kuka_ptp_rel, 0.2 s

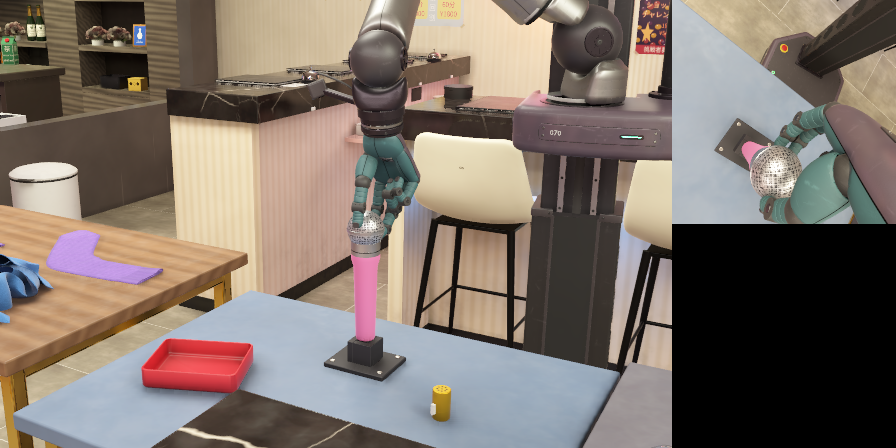R joints 65 55 49 96 -48 63 -168, 456 -260 220, 46 -8 -88, -87 15 -47, 47, tips 14 14 124, 24 77 126, 6 76 126, -10 43 56, -22 41 51. Torso joints 828. Base. Camera 1532 87 548, -90 -33 -28, -34 94 0

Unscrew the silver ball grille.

PTP_REL {A1 -1.46, A2 -0.63, A3 -2.05, A4 -0.99, A5 5.33, A6 -2.16, A7 16.34}
GRIP(59.0)
SET_thumb({thumb_x 0.2, thumb_y -7.3, thumb_z 0.1})
SET_index({index_x 0.2, index_y 6.9, index_z 0.1})
SET_middle({middle_x 0.0, middle_y 7.1, middle_z 0.3})
SET_ring({ring_x 0.1, ring_y -1.2, ring_z 2.4})
